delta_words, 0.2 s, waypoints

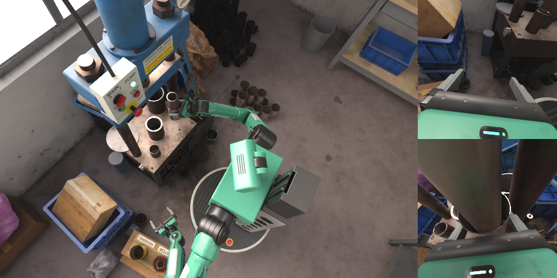R -109 1387 769, -80 55 24, 28 -1 96, 83. L -169 1591 163, -53 55 64, 76 -2 65, 110. Base. Camera 2068, 7 92 38, 100 -7 0

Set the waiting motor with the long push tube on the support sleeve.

R left 18 up 20 near 9 tipleft 1 close 10 L left 1 up 50 away 96 tipaway 1 cw 11 B500500500
